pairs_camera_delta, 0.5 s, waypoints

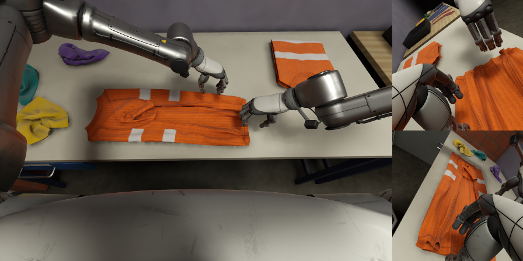R 212 -25 602, 0 46 89, -96 -24 13, 44, tips 14 21 134, 25 81 136, 7 81 136, -11 81 132. L 62 -161 659, 0 47 88, -100 8 -4, 44, tips 14 -21 134, 25 -81 135, 7 -81 136, -11 -81 132. Base. Head 0 62. Camera 1427, 0 -47 -89

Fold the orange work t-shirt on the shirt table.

R: position x=-38 y=+42 z=+18 rotation rx=-0.3 ry=-5.5 rz=-8.6 grip=-1 thumb thumb_x=+0 thumb_y=+0 thumb_z=+0 index index_x=+0 index_y=+0 index_z=+0 middle middle_x=+0 middle_y=+0 middle_z=+0 ring ring_x=+0 ring_y=+0 ring_z=+0 | L: position x=+130 y=+18 z=+43 rotation rx=+0.2 ry=+6.1 rz=+8.8 grip=-1 thumb thumb_x=+0 thumb_y=+0 thumb_z=+0 index index_x=+0 index_y=+1 index_z=+0 middle middle_x=+0 middle_y=+0 middle_z=+0 ring ring_x=+0 ring_y=+0 ring_z=+0 | base forward=+0 left=+0 turn_left=+0.0
